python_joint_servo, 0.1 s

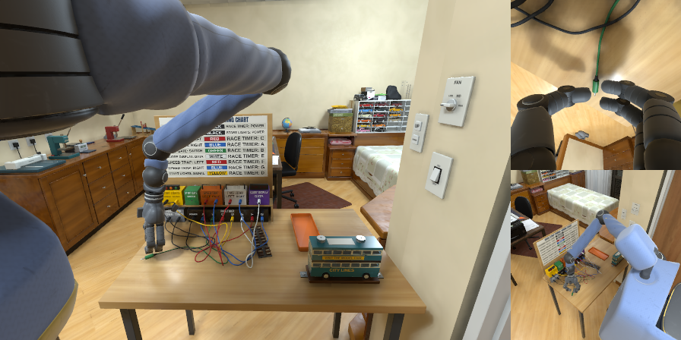R joints 94 31 -123 114 -51 -1 -43, 606 -76 41, -11 17 -98, -85 -52 0, 14, tips 0 -19 158, 15 17 160, -15 17 160. Torso joints 794. Base. Camera -122 -425 556, 95 -4 -31, -5 -100 -2
arm.servo_j([1.641, 0.534, -2.155, 1.982, -0.892, -0.020, -0.743])
arm.gripper.move(0.014)
arm.move_thumb(0.000, -0.019, 0.158)
arm.move_index(0.015, 0.017, 0.160)
arm.move_middle(-0.015, 0.017, 0.160)
torso.move(0.794)
base.move(0.000, 0.000, 0.000)

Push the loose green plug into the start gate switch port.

arm.servo_j([1.641, 0.472, -2.178, 1.982, -0.939, -0.097, -0.713])
arm.move_thumb(0.000, -0.019, 0.159)
